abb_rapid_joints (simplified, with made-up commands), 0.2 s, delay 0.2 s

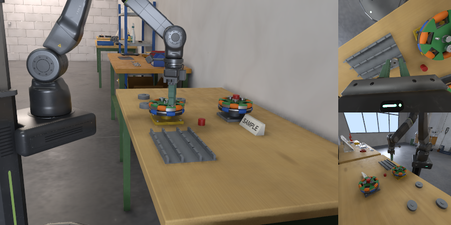R joints 49 35 96 -1 49 -166, 299 -382 127, 0 0 -100, 90 45 -1, 23. Torso joints 480. Base. Camera -584 -1010 388, 78 57 -27, 59 -80 3
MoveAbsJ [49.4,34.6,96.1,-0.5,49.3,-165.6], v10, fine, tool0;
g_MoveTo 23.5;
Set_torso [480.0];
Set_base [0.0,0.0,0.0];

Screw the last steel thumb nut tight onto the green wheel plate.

MoveAbsJ [36.8,33.0,98.3,-0.3,48.8,-166.9], v300, fine, tool0;
g_MoveTo 17.5;
Set_base [-0.2,-0.1,0.0];
